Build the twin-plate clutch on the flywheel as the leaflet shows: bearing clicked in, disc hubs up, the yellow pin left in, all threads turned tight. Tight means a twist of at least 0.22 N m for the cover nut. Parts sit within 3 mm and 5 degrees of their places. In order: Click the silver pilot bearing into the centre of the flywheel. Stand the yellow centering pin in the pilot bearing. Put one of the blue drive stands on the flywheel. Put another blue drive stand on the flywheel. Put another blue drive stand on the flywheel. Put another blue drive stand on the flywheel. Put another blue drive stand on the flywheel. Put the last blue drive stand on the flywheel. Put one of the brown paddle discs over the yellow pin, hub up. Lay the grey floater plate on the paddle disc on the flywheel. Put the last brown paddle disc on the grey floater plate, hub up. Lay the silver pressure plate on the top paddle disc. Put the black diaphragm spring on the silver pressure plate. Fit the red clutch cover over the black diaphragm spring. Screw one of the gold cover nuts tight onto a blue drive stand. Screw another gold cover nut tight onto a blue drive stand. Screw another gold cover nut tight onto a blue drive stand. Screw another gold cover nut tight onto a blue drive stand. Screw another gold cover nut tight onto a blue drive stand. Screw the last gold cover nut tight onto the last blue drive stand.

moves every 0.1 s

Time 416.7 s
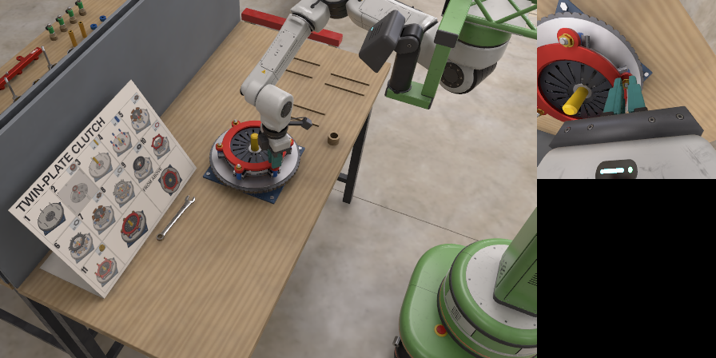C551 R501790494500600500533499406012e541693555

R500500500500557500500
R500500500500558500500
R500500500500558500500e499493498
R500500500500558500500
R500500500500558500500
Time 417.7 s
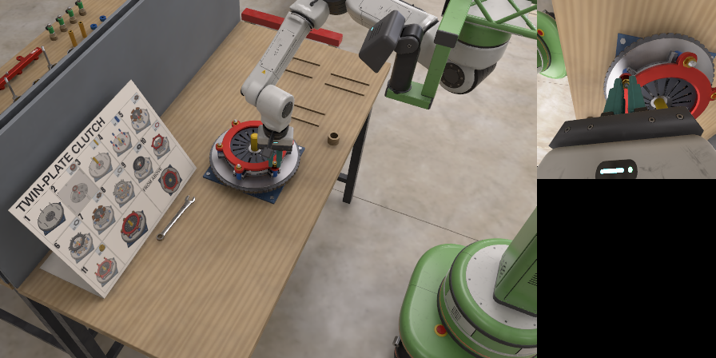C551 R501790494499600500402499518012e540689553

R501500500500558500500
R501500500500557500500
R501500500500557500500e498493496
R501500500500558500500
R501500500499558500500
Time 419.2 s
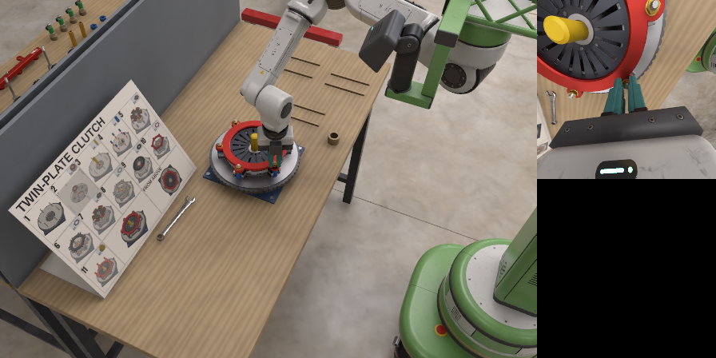C551 R501790494500600500600500501014e538682549

R500499500500462500500
R500499500500445500500
R500500500500442500500
R500500500500442500500
R500500500500442500500
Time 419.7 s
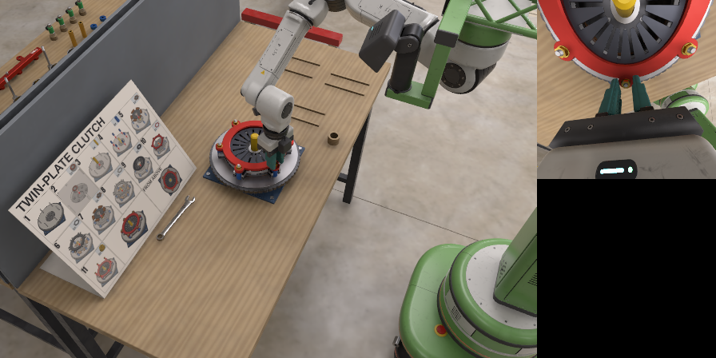C551 R501790494500600500563500577023e539686551

R500499500500442500500
R500499500500443500500
R500500500500443500500
R500500500500442500500
R500500500500442500500
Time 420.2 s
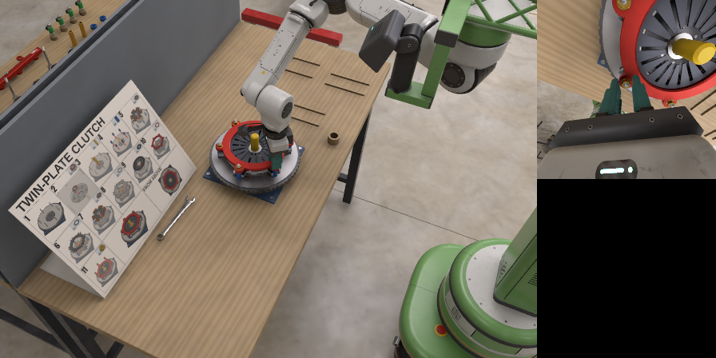C551 R501790494500600500465500594023e539688553

R500499500500442500500
R500499500500442500500
R500500500500442500500
R500500500500442500500
R500500500500442500500
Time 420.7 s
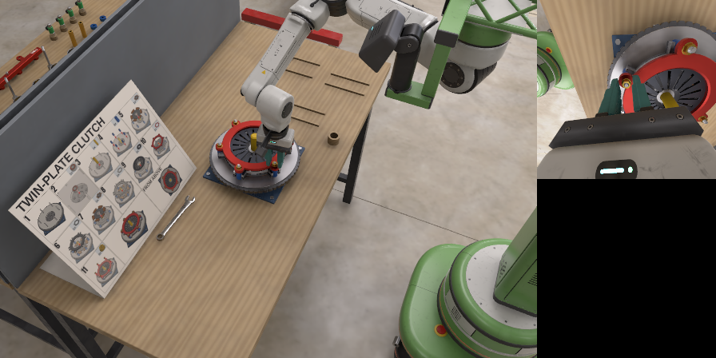C551 R501790494500600500401500516023e540691554

R500500499500442500500
R501500499500442500500
R501499500500443500500
R500499500500443500500
R500500500500442500500
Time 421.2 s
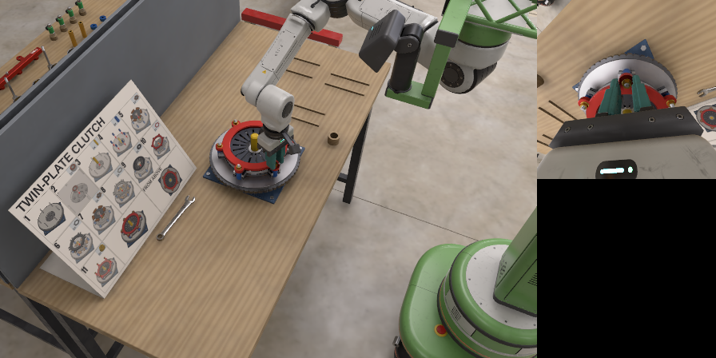C551 R501790494500600500436500423023e541693555

R500500500500442500500
R500500500500442500500
R500500500500444500477
R500499500500454500500
R500499500500470500500
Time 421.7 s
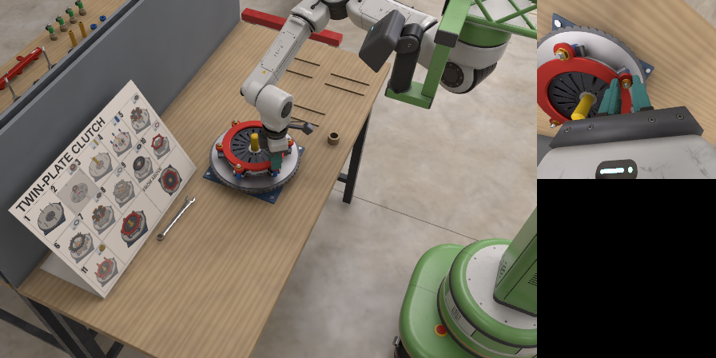C551 R501790494500600499529499404023e541694556

R500500500500505500500
R501500500500538500500
R501500500500554500500
R500500500500557500500e498495497
R500500500500558500500
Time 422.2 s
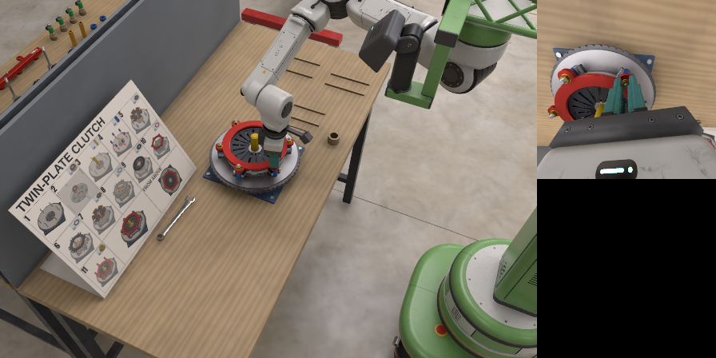C551 R501790494500600500473500404012e541693555

R500500500500558500500
R500500500500558500500
R500500500500558500500
R500500500500558500500
R500500500500558500500
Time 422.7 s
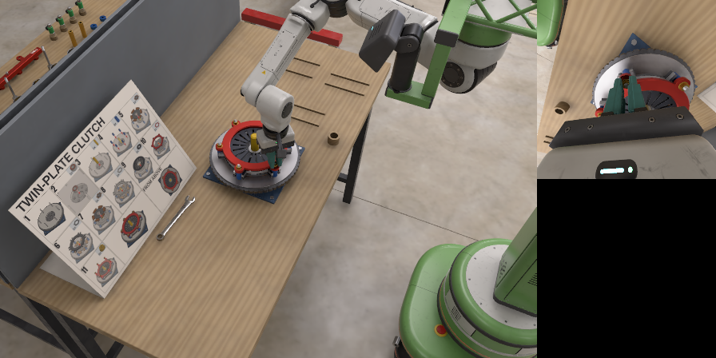C551 R501790494500600500403500476012e540692554

R500500500500558500500
R500500501500558500500
R501500501500558500500
R501500501500558500500e498493496
R501500500500558500500
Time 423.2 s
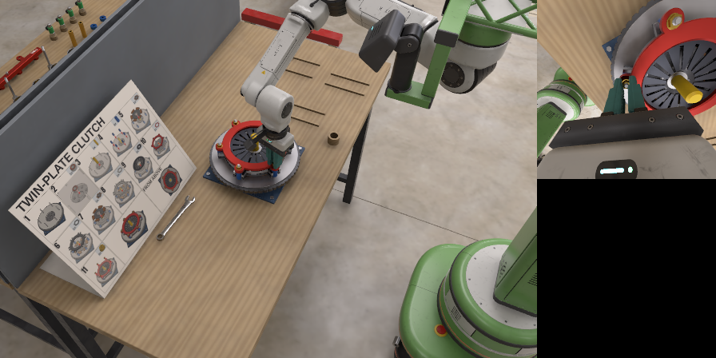C551 R501790494500600500431500572012e540690553

R501500500500558500500
R501500500500558500500
R501500500500558500500
R501500500500558500500
R501500500500558499500
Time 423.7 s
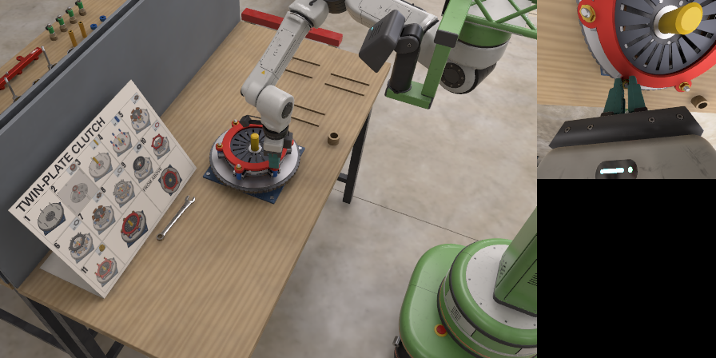C551 R501790494499600500528500596012e539687552

R501500500500557499500
R501500500500557500500
R501500500500558500500
R501500500500556499511
R501500500500546499500
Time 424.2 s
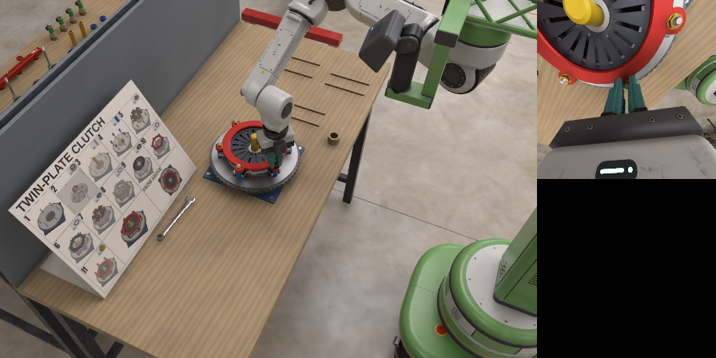C551 R501790494500600500597500525012e538684550

R501500500500534500500
R501500500500519500500
hold
hold
hold
hold
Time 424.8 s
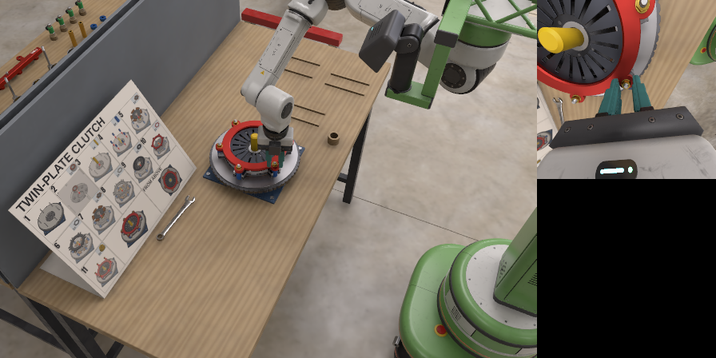C551 R501790494500600500600500493023e538683550

hold
R500499500500477500500
R500499500500454500500
R500499500500443500500
R500500500500442500500
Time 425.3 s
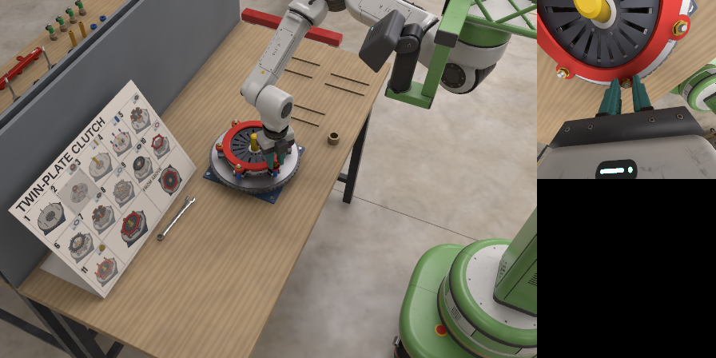C551 R501790494500600500584500554023e539685551

R500500500500442500500
R500500500500442500500
R500500500500442500500
R500500500500442500500
R500499500500442500500
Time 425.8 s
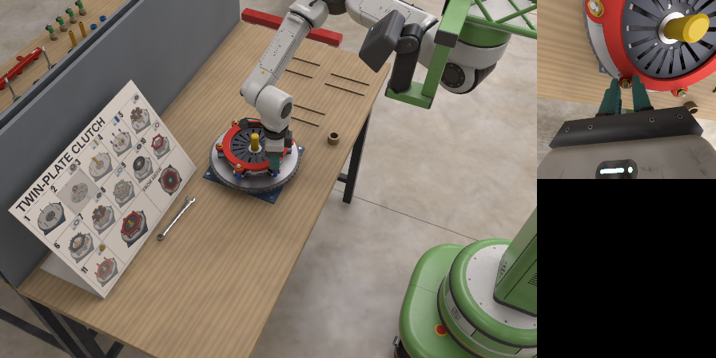C551 R501790494500600500495500600023e539688553

R500499500500442501500
R501500500500442501500
R501500500500442500500
R500500500500443500500
R500499500500443500500
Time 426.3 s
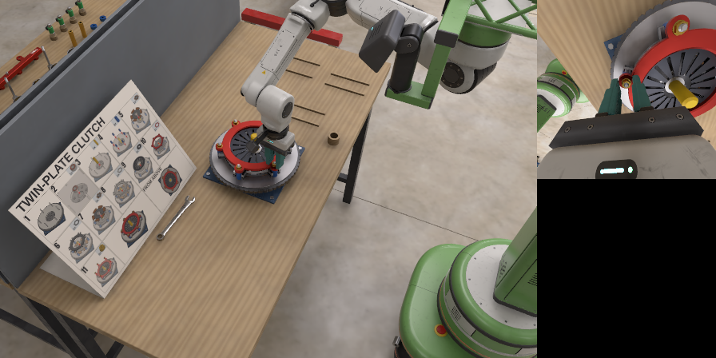C551 R501790494499600500411500546023e540691554

R500500500500442500500
R500500499500442500500
R500500500500442500500
R500499500500442500500
R500499500500442500500
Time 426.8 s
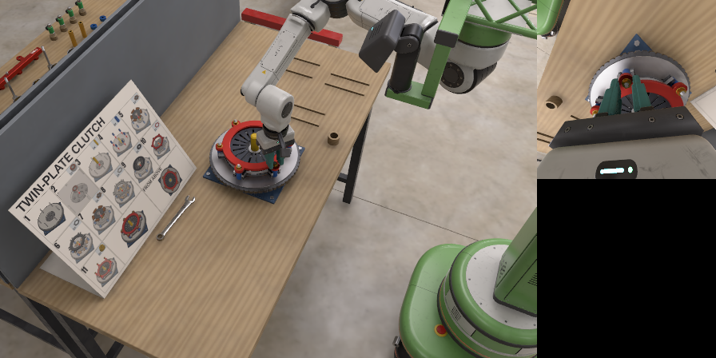C551 R501790494500600499416500446023e541693555

R500500500500442500500
R501500500500442500500
R501500500500442500500
R500499500500442500500
R500500500500445500477
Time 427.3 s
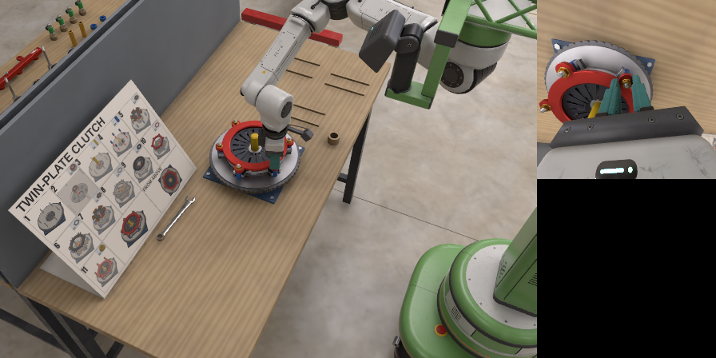C551 R501790494500600499504499400023e541694556

R500500500500454500500
R500500500500470500500
R500499500500505500500e498495497
R500499500500538500500e498494497
R500499500501554500500
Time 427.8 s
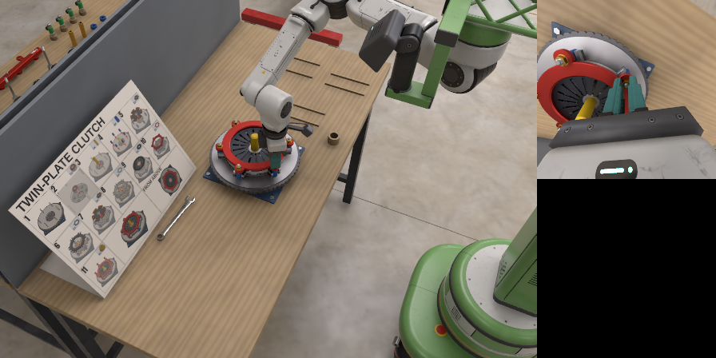C551 R501790494501600499503499400013e541693555

R500499500500558500500
R500499500500558500500
R500499500500558500500
R500499500500558500500
R501499500500558500500
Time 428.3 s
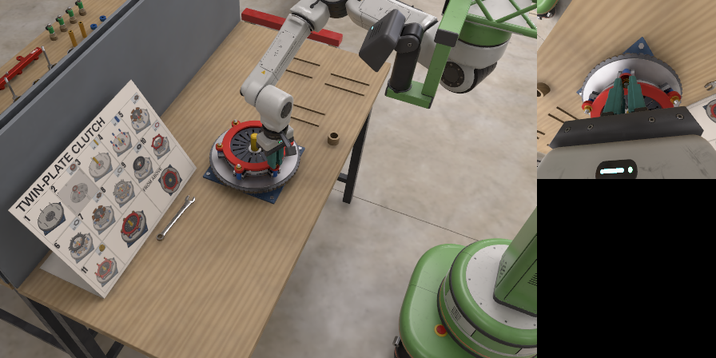C551 R501790494500600499415500447012e541692555

R501499500500558500500
R501499500500558500500
R501499500500558500500
R500499500500558500500
R500499500500558500500
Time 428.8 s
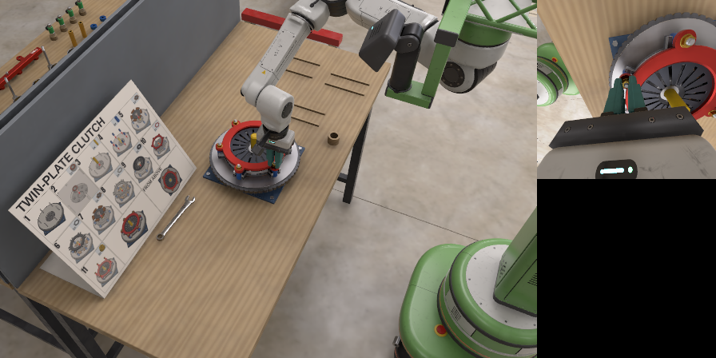C551 R501790494500600500412500547012e540691554

R500499500500558500500
R500499500500558500500
R500499500500558500500
R500499500500557500500
R500499500500557500500
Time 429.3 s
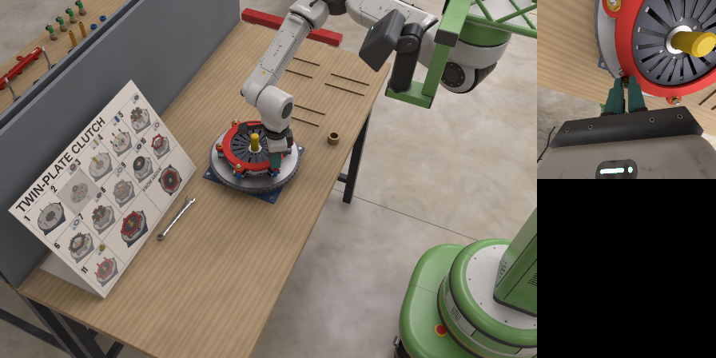C551 R501791494500600500496500600012e540689553

R500499500500558500500e497492494
R500500500500558500500
R500500500500558500500
R500500500500558500500
R500500501500558500500
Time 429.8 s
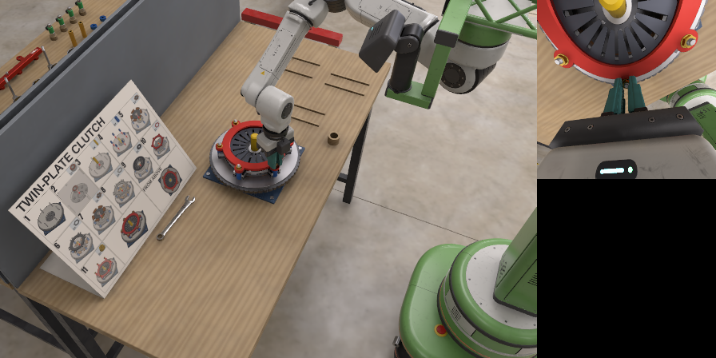C551 R501791494500600500585500553012e539686551

R500500501500556500511
R500500501500546500500
R500499500500530500500
R501499500500496500500
R501499500500462500500
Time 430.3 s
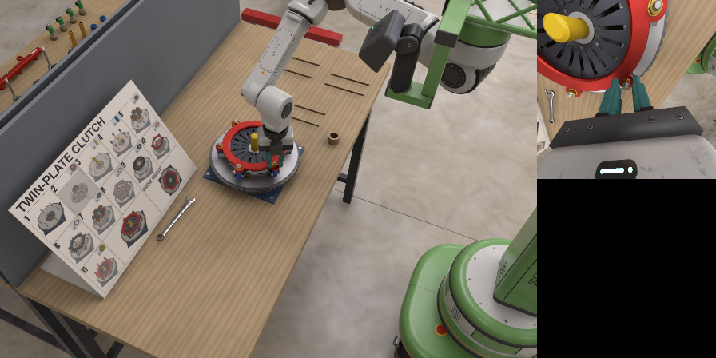C551 R501790494500600500599500515023e538684550

R500500500500445500500
R500500500500442500500
R500500500500442500500
R500500500501442500500
R500500500501442500500
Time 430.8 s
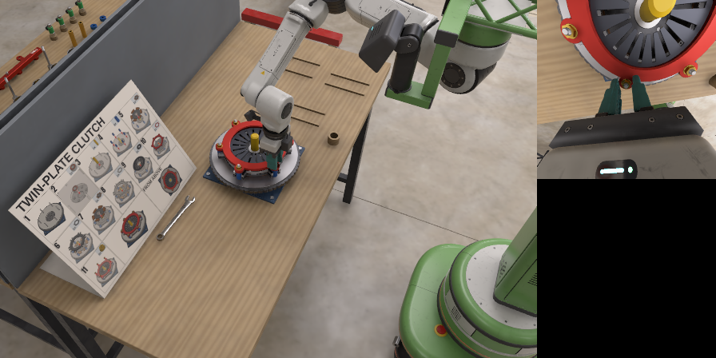C551 R501791494500600501536499593023e539687552

R500500499500442500500
R501499500500442500500
R500499500500443500500
R500500500500443500500
R500500500500442500500
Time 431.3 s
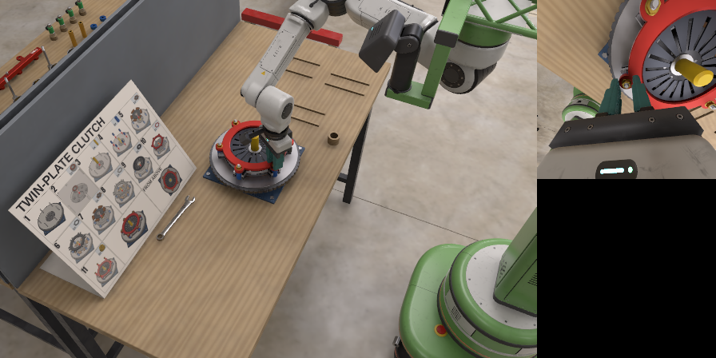C551 R501791494500600500438500578023e540690553

R500500500500442500500
R500499500500442500500
R500500500500442500500
R501500500500442500500
R501500500500442500500
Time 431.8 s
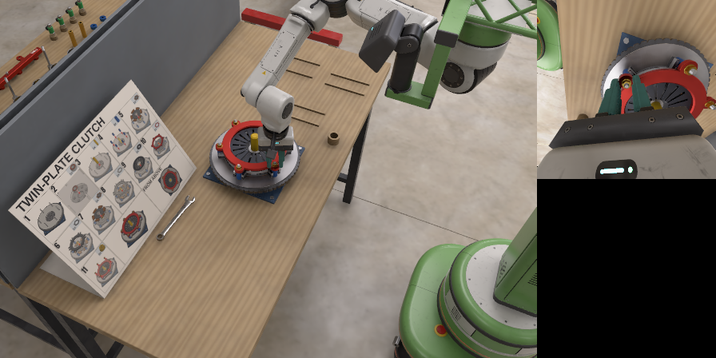C551 R501791494500600500401500485023e540692554

R500499500500442500500
R500499500500442500500
R500500500500442500500
R500500500500442500500
R500500500500443500500
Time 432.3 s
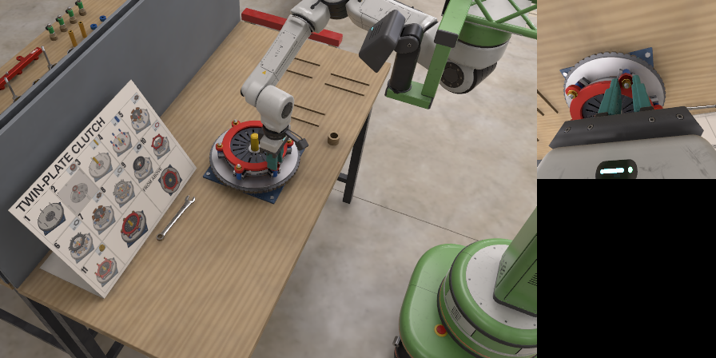C551 R501791494500600499464499407023e541694555

R500499500500443500500
R500500500500444500477
R500500500501453500500
R501500500501466500500
R501499500500482500500
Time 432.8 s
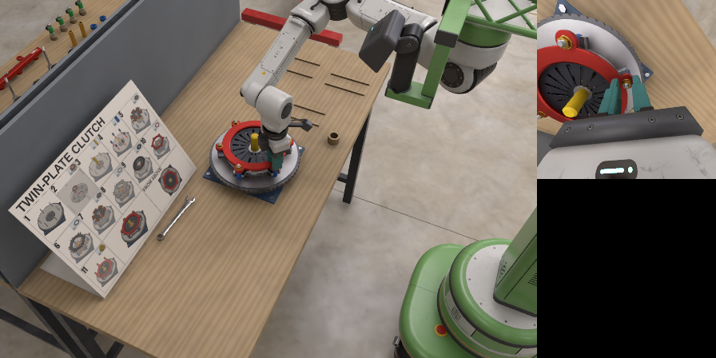C551 R501791494500600500542500409023e541694555

hold
R500499500500499500500
hold
hold
R500500500
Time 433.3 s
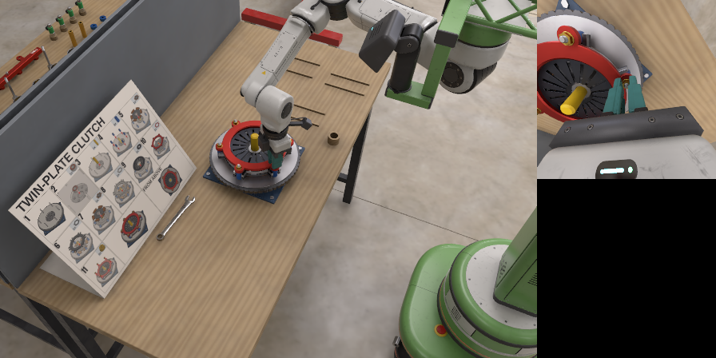C551 R501790494500600500544500410012e541694556

hold
hold
R500500500500523500500
R500500500500547500500
R500500500500557500500
R500500500500558500500e498495497
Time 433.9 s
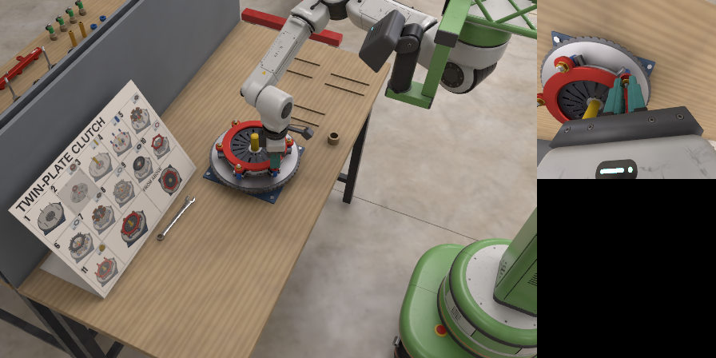C551 R501791494500600500493500400012e541694555

R500500500500558500500
R500500500500558500500
R500500500500558500500
R500500500500558500500
R500500500500558500500
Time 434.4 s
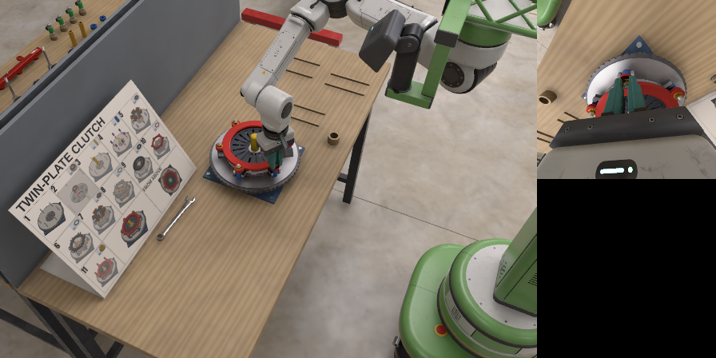C551 R501791494500600500410500456012e540692555

R500500501500558500500
R500500501500558500500
R500500501500558500500
R501500500500557500500
R501500500500557500500
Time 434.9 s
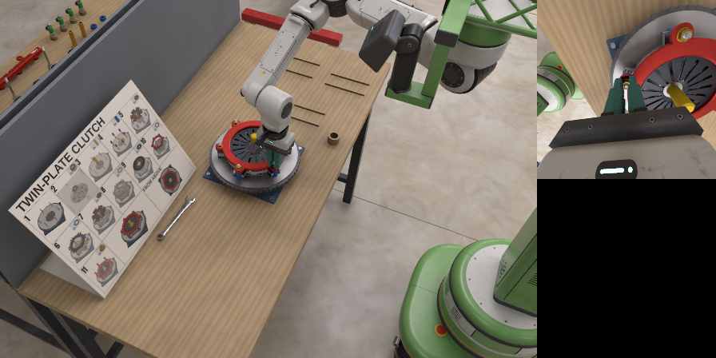C551 R501791494500600500417500556012e540691554

R501500501500558500500
R501500501500558500500
R501500500500558499500
R501500500500558499500
R501500500500558499500e497494495
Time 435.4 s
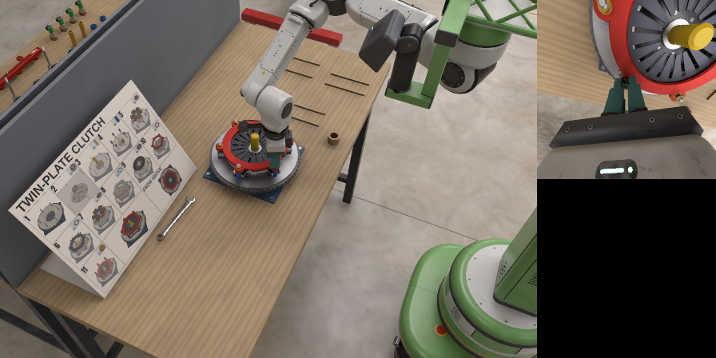C551 R501791494500600500507500600012e540689553

R501500500500558500500
R501500500500558500500
R501500500500558499500
R501500500500558499500
R501500500500556500511
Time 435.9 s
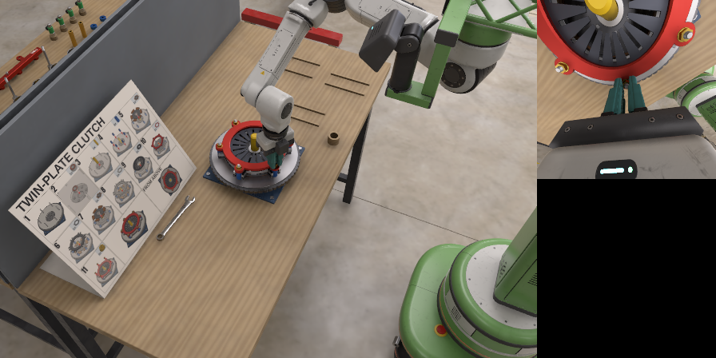C551 R501791494500600500590500544012e539686551

R501500500500546500500
R501500500500530499500
R501500500500495499500
R500500500500462500500
R500500500500445500500
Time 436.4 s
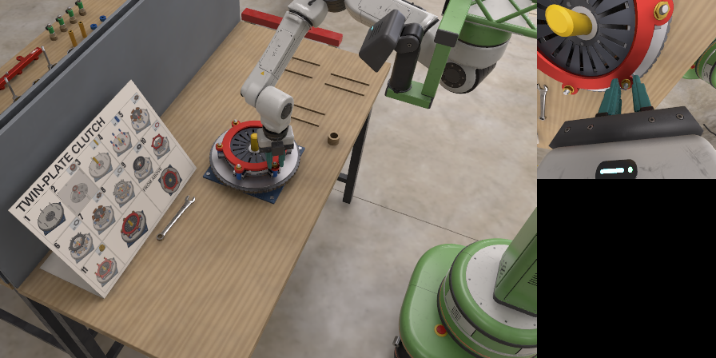C551 R501791494500600500597500525023e538686551

R500500500500442500500
R500499500500442500500
R500499500500442500500
R500500499500442500500
R500500499500443500500
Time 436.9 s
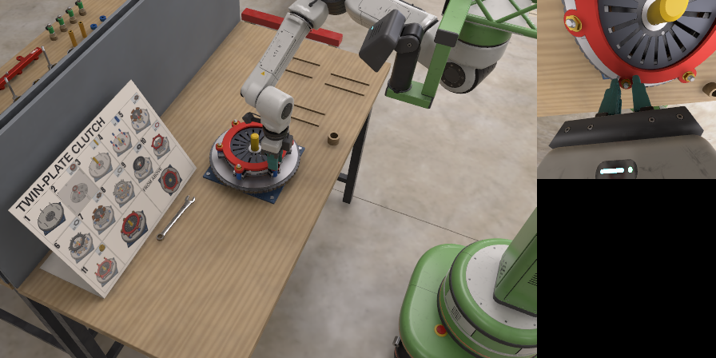C551 R501791494500600500526499596023e539689552

R500500500500443500500
R500499500500442500500
R500500500500442500500
R500500500500442500500
R500500500500442500500
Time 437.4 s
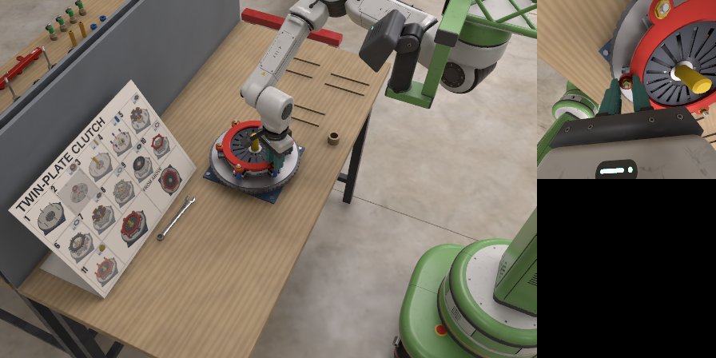C551 R501791494500600501430500571023e540691554

R500499500499442500500
R500499500499442500500
R500500500500442500500
R501500500500442500500
R501500500500442500500
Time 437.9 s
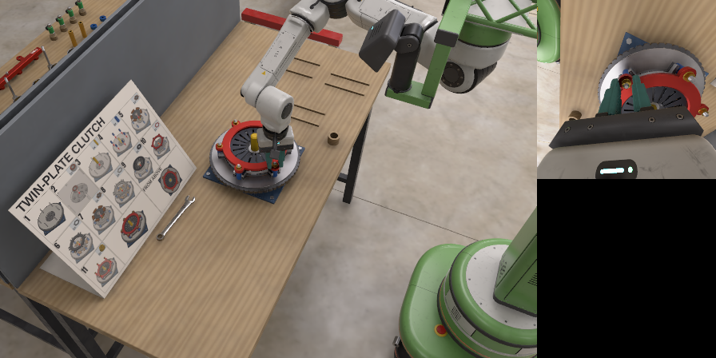C551 R501791494500600500403500475023e541693555

R500499500500442500500
R500499500500442500500
R500500500500443500500
R500500500500443500500
R500500500500442500500
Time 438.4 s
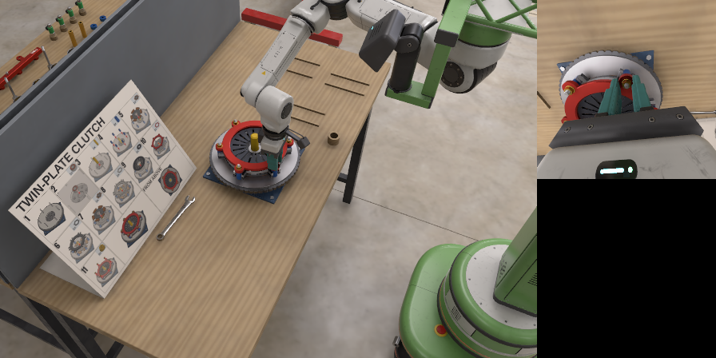C551 R501791494500600500473500404023e541694555

R500500500500444500477
R501500500500454500500
R501499500500466500500
R500499500500481500500
hold
